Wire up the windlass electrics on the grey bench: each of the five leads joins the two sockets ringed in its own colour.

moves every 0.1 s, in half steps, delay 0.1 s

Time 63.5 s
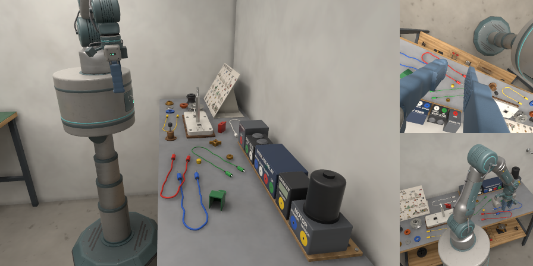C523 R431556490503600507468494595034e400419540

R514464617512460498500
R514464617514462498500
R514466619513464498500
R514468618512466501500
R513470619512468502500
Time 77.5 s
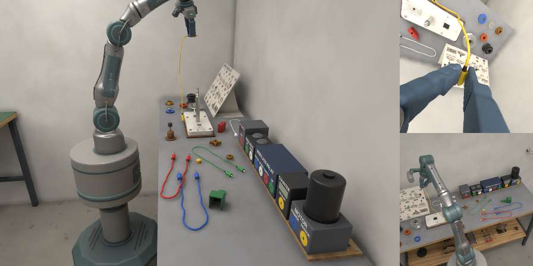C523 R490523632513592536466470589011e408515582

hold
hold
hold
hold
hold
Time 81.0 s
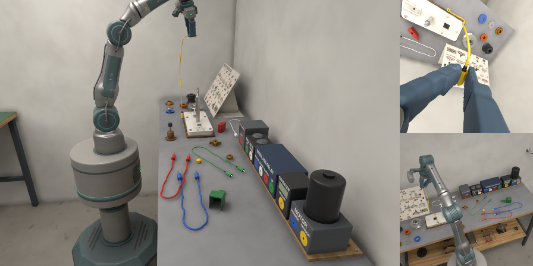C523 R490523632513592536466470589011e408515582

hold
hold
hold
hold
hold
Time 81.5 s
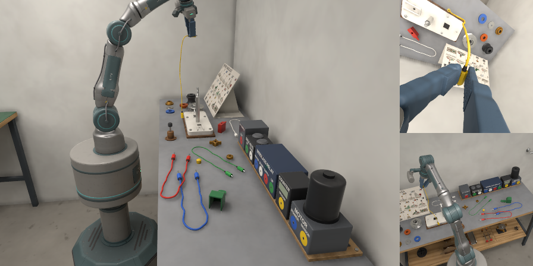C523 R490523632513592536466470589011e408515582

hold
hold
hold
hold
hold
B501497500
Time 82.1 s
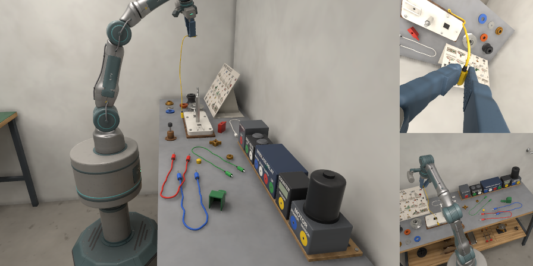C523 R490523632513592536466470589011e408515582

B502491500
B504481500
B507472500
B509463499
B511455499
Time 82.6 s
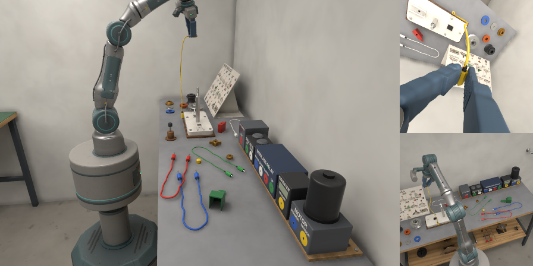C523 R492523625513592536466470589011e410515574

B513448499
B514443500
B515439500
B515436499
B516434499
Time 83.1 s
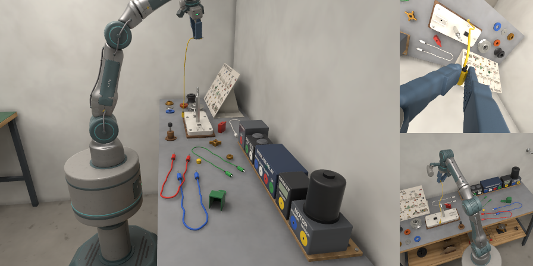C523 R499523596513592536466470589011e416515545

B516434499
B516435499
B515437499
B514441499
B513447500
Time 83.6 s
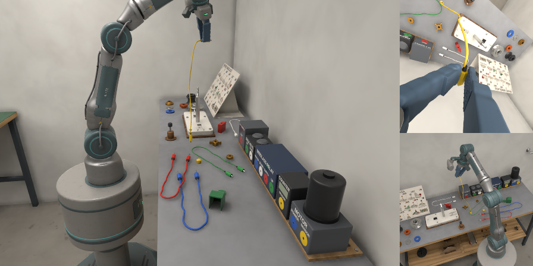C523 R507523559513592536467470589011e424515510

B511454500
B509461500
B508469499
B506478499
B503488500
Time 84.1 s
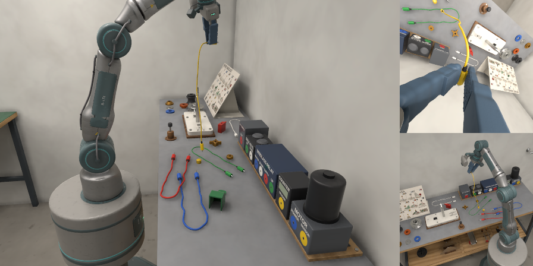C523 R512522535513592536467469589011e430515485

hold
hold
hold
hold
hold
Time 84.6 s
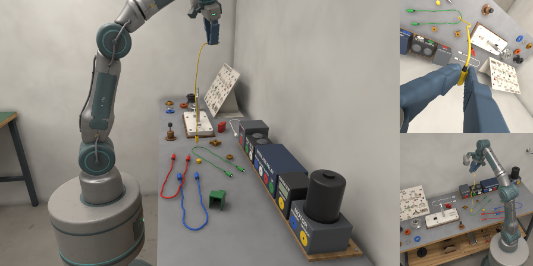C523 R513522532513592536467470589011e430515482

hold
hold
hold
hold
hold
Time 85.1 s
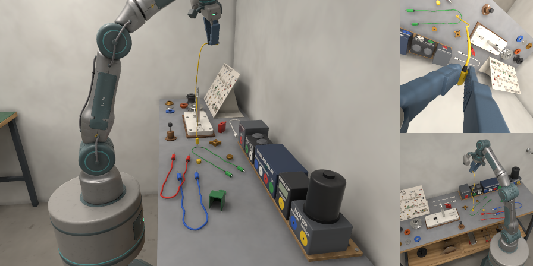C523 R513523532513592536467470589011e430515482

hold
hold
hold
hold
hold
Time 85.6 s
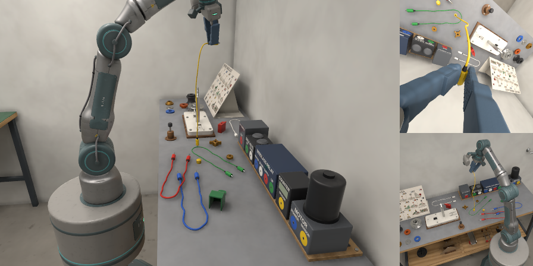C523 R513523532513592536467470589011e430515482

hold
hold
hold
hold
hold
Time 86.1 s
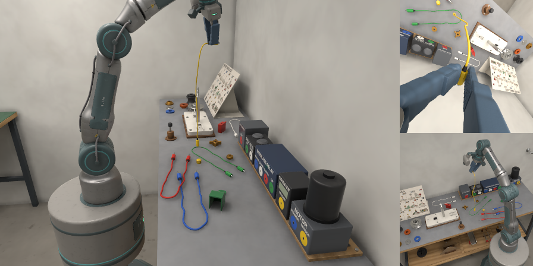C523 R513523532513592536467470589011e430515482

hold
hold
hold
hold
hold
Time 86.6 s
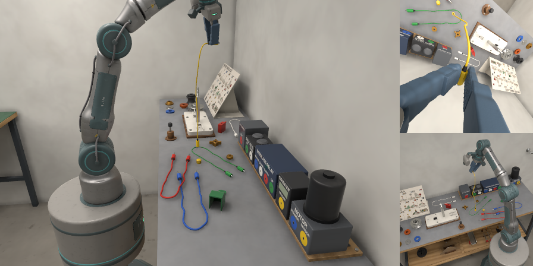C523 R513523532513592536467470589011e430515482

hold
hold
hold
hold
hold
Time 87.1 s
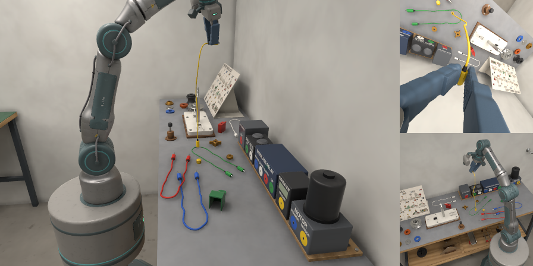C523 R513523532513592536467470589011e430515482

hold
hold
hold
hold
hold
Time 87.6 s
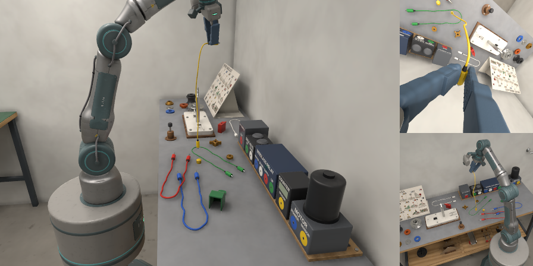C523 R513523532513592536467470589011e430515482

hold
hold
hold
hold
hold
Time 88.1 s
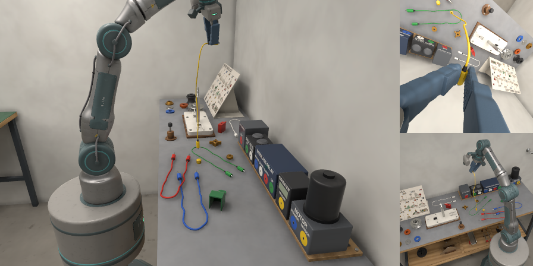C523 R513523532513592536467470589011e430515482

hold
R508502486
R521510469500502500500
R537518450500504500500
R549524435500506500500
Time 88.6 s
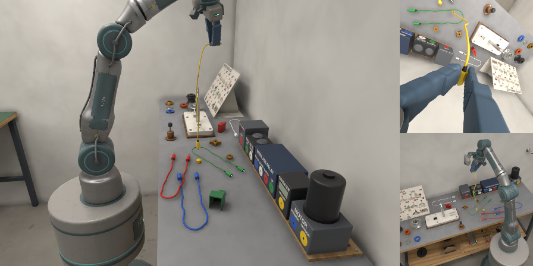C523 R515524529513592536467470589011e431516482

R562530421500506500500
R569532412500506500500
R569536410498508500500
R566538408498508500500
R561538407498506498500
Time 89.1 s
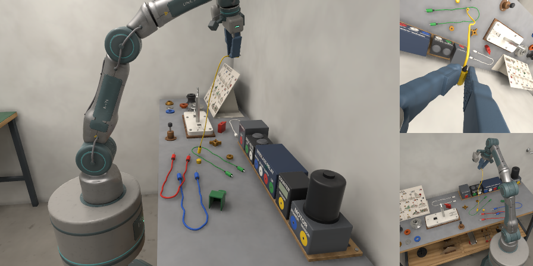C523 R533533508514592536473469591011e441518477

R558540404498506498500
R551544402500508500500
R546548401500508500500
R541550399498506500500
R535550400498506500500
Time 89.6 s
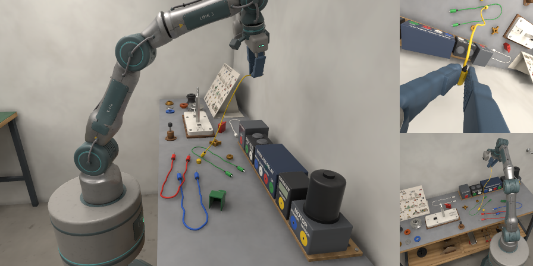C523 R549545482517592536478468592011e452523468

R530552399498506500500
R525554398
R522556398498504500500
R520560400498506500500
R514564403
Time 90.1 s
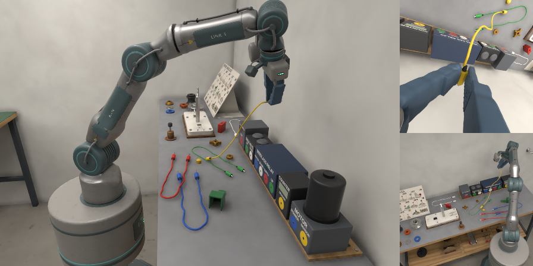C523 R558560454518592534482469593011e459529457

R509568404500504500500
R502572408500504500500
R497576411
R492578415498502498500
R488582419
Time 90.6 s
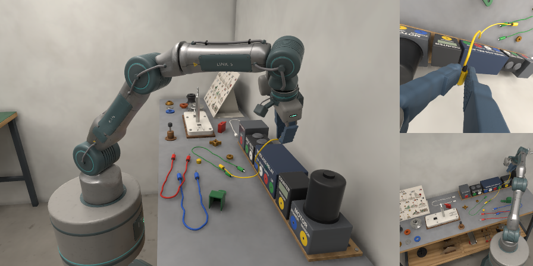C523 R561580427519592534485468594011e463535446

R481586425498502500500
R479588426
R479588428
R478590429
R484590433
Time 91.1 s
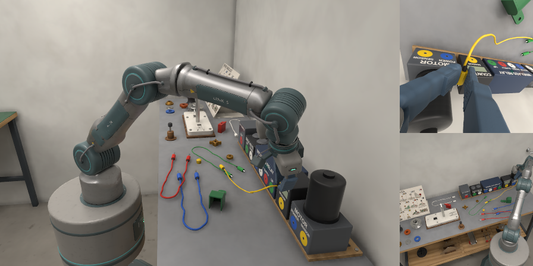C523 R557605406520592534486468594011e464540435

R492588439
R501580452
R510566467
R517546487
R518528499
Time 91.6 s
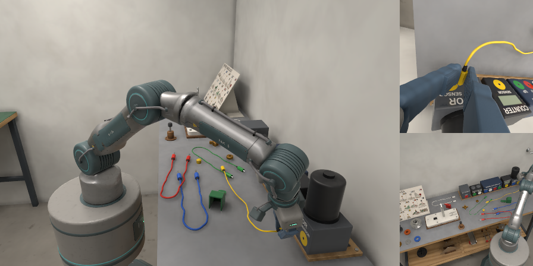C523 R556628390520592534486468594011e469550425

R510510503
R502502502
hold
hold
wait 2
R498494506
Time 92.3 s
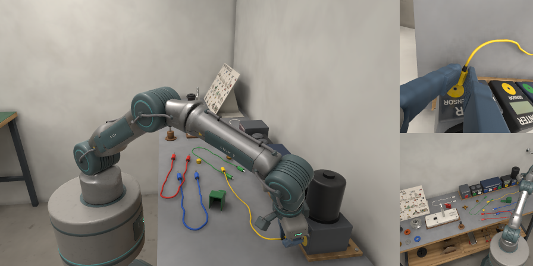C523 R559632390520592533486469594011e471553424

hold
hold
hold
R500500496
R502502492500498498500
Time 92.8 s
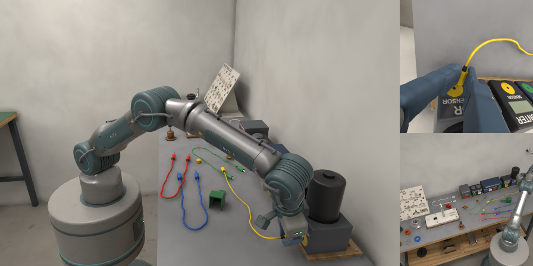C523 R559632390520592533486469594011e471553424

hold
hold
R504496502
R512496503
R516498505
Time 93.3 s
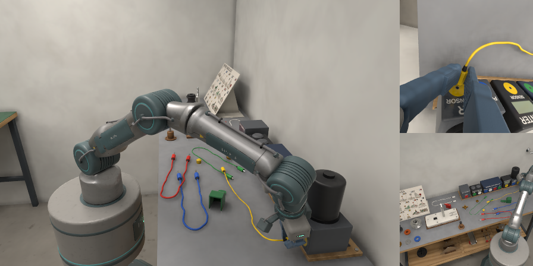C523 R560632389520592534485469594011e472555423

R516498505
R516496503
R520496503
R524498504
R526498506
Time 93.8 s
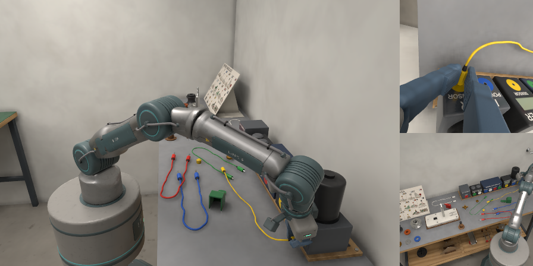C523 R564632390519592534485469594011e475559423

hold
hold
R508502505
R500502504
R494502504
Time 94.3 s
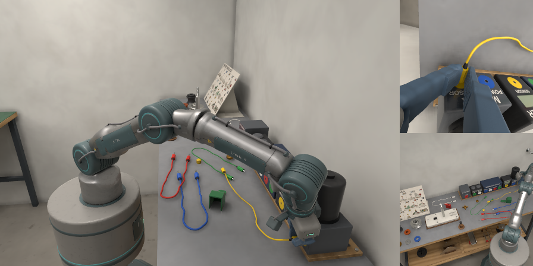C523 R565632390519592534485469594009e476561422

R490502503
R490502503
hold
R490500503
hold
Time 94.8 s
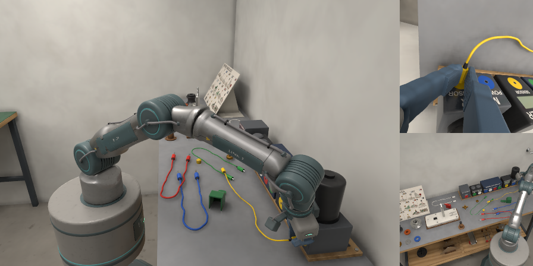C523 R565632390521592533485469594009e474558423

R490500501500500502516
R494500502
R496496502
R490482501
R478466500
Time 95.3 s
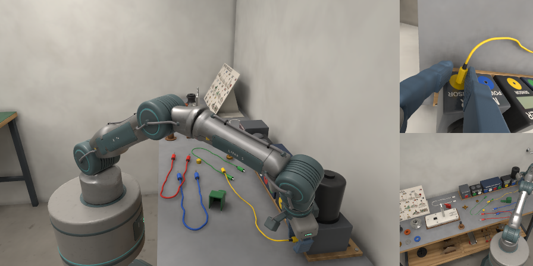C523 R564632390520592533485469594025e474558423

R466444502
R459430509500494500500
R457440545500474500500
R457462585500454502509
R460478605500446502500
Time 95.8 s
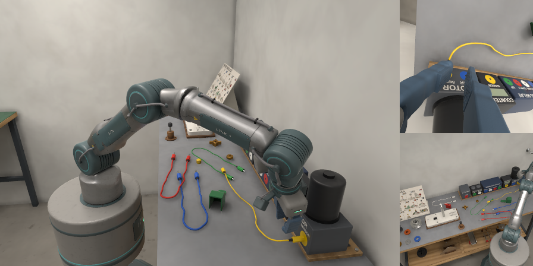C523 R555618396516592536473469591025e468548427

R461486606501444502500
R461490605501442503500
R464494605499442502500
R464494605500442500500
R463492604502444501500
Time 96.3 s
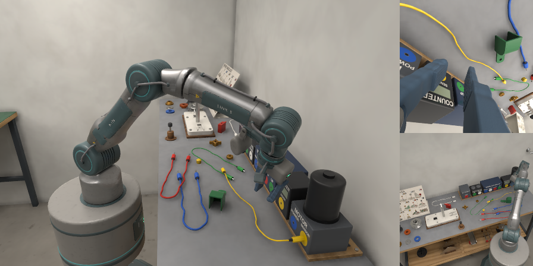C523 R545616424495593538431470565034e465538441

R464492603501444501500
R466494602500444503500
R466494598499446503500
R468492592500448500500
R472492579500456500500
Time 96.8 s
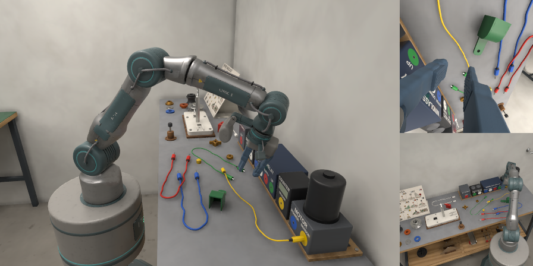C523 R536615451476592530408469522034e463531455

R476494566501464502500
R483496548500474502500
R488496532500482500500
R493498517
R498498506502498500500
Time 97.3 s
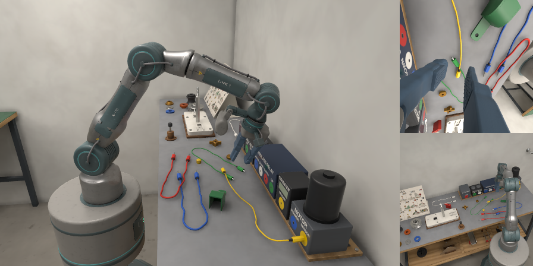C523 R531614465469592521405469496034e461529464

hold
hold
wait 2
R496498498
hold
R498498500
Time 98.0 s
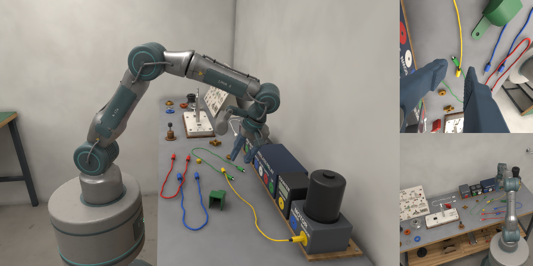C523 R531614465468592522405468496034e461529465

hold
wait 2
R494504512500498500500
R489510526
R483516543500496498500
R480522555500494498500
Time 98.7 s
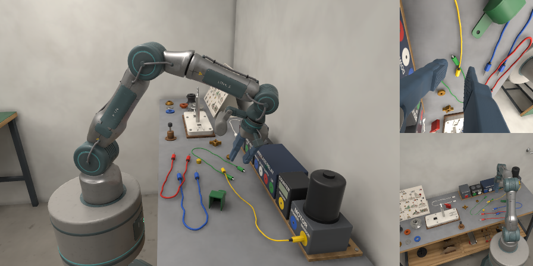C523 R530615467468592522405468495034e460528466

R477532562500492500500
R478540564500492500500
R482544552502494500500
R485542536
R491534516
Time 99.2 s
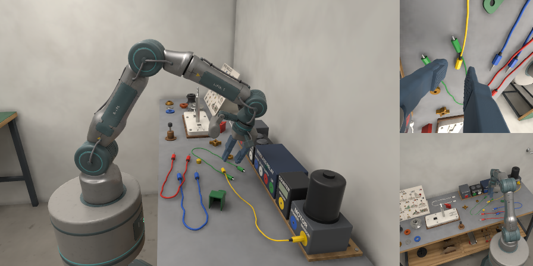C523 R525625483467592520406469489034e459527472

R498524506500500498500
R498512500
hold
hold
hold
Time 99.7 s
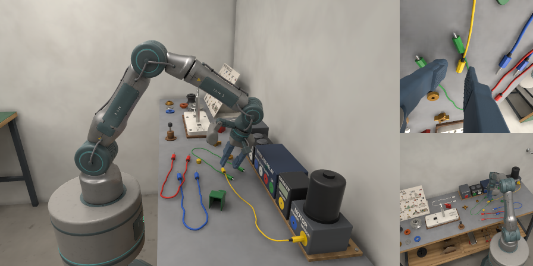C523 R524631485468592520406469489034e460528473

hold
hold
R498498508500498500487
R495496516
R495496526
R492498532
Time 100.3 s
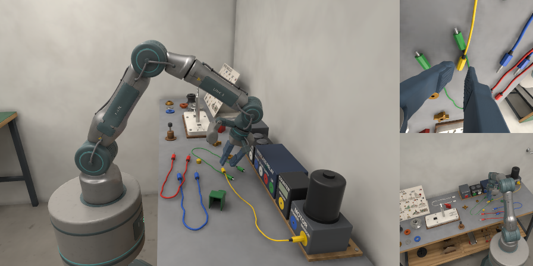C523 R524631487467592520406469488021e460528473

R491508528
R491520518
R492530508
R492532502
R494526492
